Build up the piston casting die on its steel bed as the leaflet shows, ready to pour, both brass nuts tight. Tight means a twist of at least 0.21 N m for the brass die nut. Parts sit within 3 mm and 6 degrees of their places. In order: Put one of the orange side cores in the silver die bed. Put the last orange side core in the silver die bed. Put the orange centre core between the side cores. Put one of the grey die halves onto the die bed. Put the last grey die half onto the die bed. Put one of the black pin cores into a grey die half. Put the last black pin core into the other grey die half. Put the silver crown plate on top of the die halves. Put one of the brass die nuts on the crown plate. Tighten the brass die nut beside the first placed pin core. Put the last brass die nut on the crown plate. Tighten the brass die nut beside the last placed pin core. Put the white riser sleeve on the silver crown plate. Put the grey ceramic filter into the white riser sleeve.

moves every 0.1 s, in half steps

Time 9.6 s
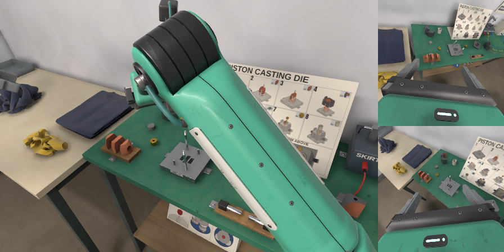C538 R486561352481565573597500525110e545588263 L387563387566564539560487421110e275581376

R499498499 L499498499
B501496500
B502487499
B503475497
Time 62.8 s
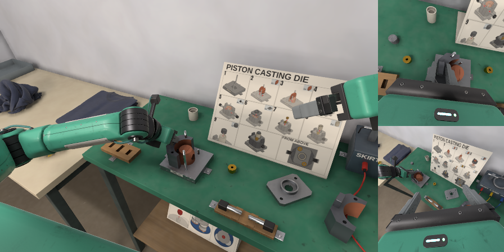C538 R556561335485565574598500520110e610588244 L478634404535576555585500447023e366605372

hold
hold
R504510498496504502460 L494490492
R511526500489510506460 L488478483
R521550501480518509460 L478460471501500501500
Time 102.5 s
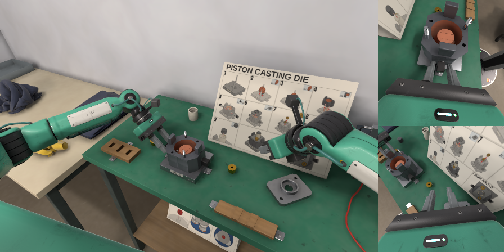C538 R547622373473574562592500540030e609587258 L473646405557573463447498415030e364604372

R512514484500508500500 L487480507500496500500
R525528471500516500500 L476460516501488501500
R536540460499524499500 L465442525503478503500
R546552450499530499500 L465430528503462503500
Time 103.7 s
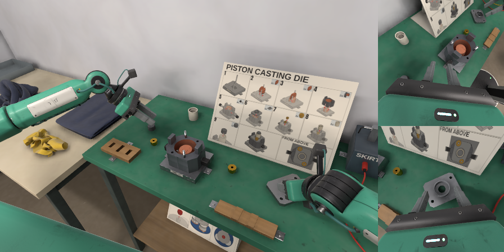C538 R564646358497574567600500505066e610591240 L462622416568573500500500400030e345592368

R499498499 L499498499
hold
hold
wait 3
R501498499
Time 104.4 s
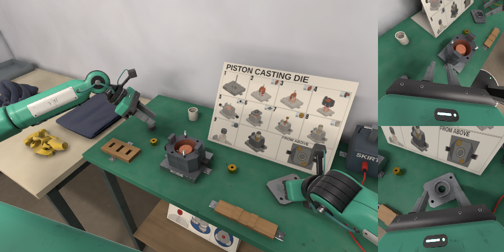C538 R564646358497574567600500505066e609591240 L462622416568573500500500400030e345592368

hold
hold
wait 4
R499504504
R497512511
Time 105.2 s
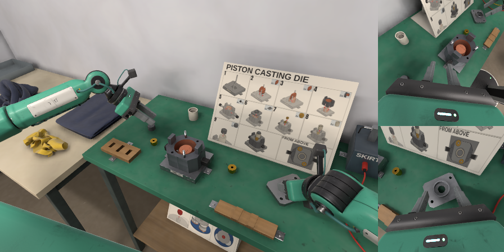C538 R564646359497574567600500505066e609591241 L462622416568573500500500400030e345592368

R498520520
R498524523
R499520518e496512524
R499512510
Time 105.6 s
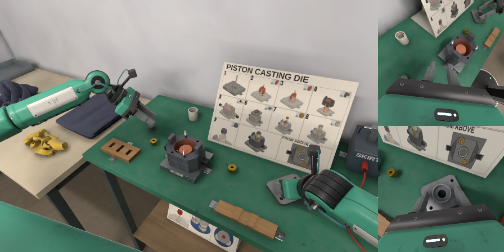C538 R564651363497574567600500505066e609594245 L462622416568573500500500400030e345592368

hold
R499500499
R499498499500500500460
R499498499500500500460
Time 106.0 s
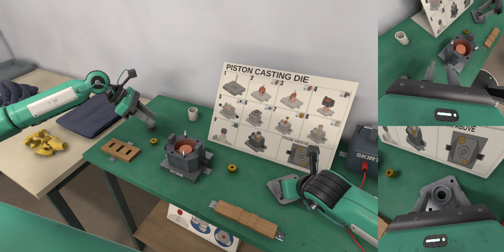C538 R564652364497574567600500505066e608595246 L462621416568573500500500400030e345592368

R499498499500500500460
R499498499500500500490
R499498499500500500490
R499498499500500500490
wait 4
R494486500
R489472503500498500500
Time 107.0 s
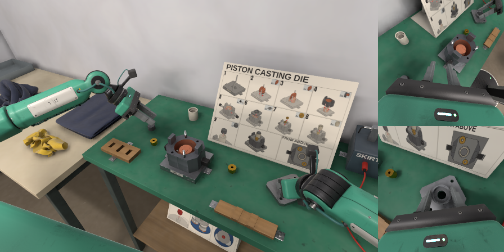C538 R563652364497575566600500505049e608595246 L462622416568573500500500400030e345592368

R473448508500492500500
R456432511501486499500
R435424516500482497500
R418424524499476499500e494490564
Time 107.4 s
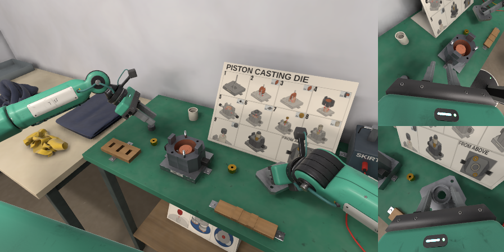C538 R553639367490576564599499516049e609593251 L462621416568573500500500400030e345592368

R407426530499472501500e489494575
R400430532500472500500e485494582
R396436531500470500500e479496588
R395444532500468500500e474496591
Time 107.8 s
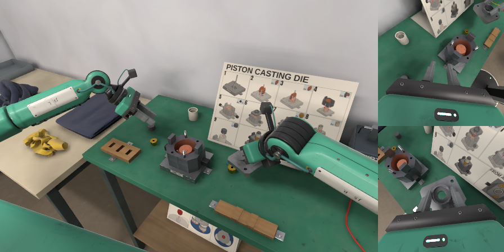C538 R532626375476577559593500537049e605591269 L462622416568573500500500400030e345592368

R390456533501466501500e467500593
R388466534503466503500e460504591
R390476531504468501500e457506586
R397482529504470501500e455506579
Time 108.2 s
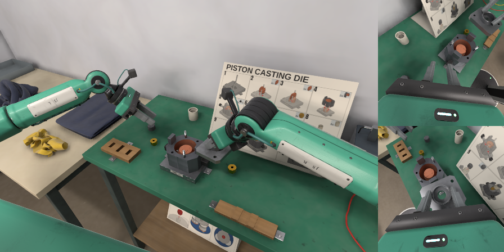C538 R508621383462576553581500559049e597592288 L462622416568573500500500400030e345592368

R417490523503476503500e460508562
R440496517503482503500e468508545
R465500508503488503500e479510524
R483500503e488508513
